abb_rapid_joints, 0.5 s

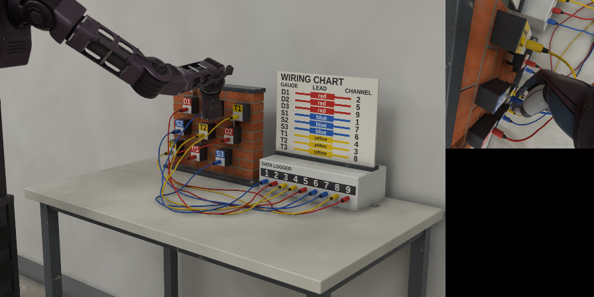R joints 32 43 -11 62 64 -67 113, 593 -375 226, 69 64 -35, -7 -42 -91, 6, tips 13 26 104, 13 53 105, 6 38 52, -8 36 47, -19 35 43. Torso joints 868. Base. Camera -1294 -1157 561, 91 35 -22, 36 -93 0
MoveAbsJ [32.0,42.8,-11.5,62.2,64.3,-67.0,113.0], vmax, fine, tool0;
g_MoveTo 6.5;
Set_thumb [12.9,26.1,104.0];
Set_index [13.3,52.7,105.5];
Set_middle [5.6,37.7,52.3];
Set_ring [-8.2,36.0,46.7];
Set_little [-18.5,34.8,42.7];
Set_torso [868.2];
Set_base [0.0,0.0,0.0];

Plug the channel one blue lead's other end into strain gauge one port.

MoveAbsJ [21.9,44.2,-8.7,76.6,58.2,-64.0,130.4], vmax, fine, tool0;
g_MoveTo 8.8;
Set_thumb [13.0,24.4,104.1];
Set_index [12.5,54.8,105.6];
Set_middle [5.6,36.7,59.3];
Set_ring [-8.2,34.0,51.7];
Set_little [-18.6,33.8,45.8];
Set_base [-0.1,0.0,0.0];
